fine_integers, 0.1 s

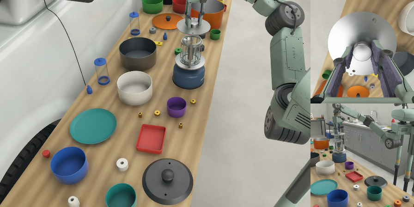R 746 -155 307, 0 0 -100, 52 86 0, 36. Base. Camera 108 636 847, 52 -47 -71, -68 -74 -1
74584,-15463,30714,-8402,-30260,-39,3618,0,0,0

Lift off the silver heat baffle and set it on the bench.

74800,-17153,32314,-8929,-30109,-39,3156,-7,-13,2
